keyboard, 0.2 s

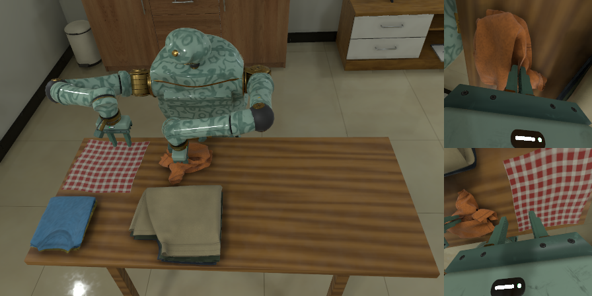R -434 906 964, 1 100 5, -100 1 7, 45. L -209 1004 957, 2 96 26, -7 26 -96, 4. Base. Camera 1827, -5 70 71, 100 7 0

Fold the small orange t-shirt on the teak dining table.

L> r4 x1
